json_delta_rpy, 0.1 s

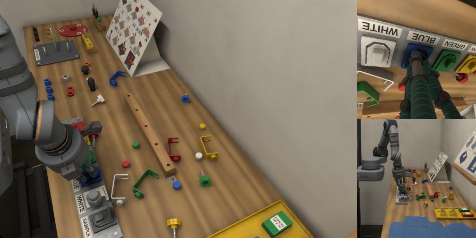R 310 -38 38, 18 20 -96, -86 51 -6, 17. Base. Camera 318 -529 672, 36 63 -69, 89 -46 4

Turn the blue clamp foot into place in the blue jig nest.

{"arm": {"position": {"x": -0.4, "y": 0.2, "z": 4.9}, "rotation": {"roll": -1.1, "pitch": 1.8, "yaw": -3.8}, "grip": 0.00}}
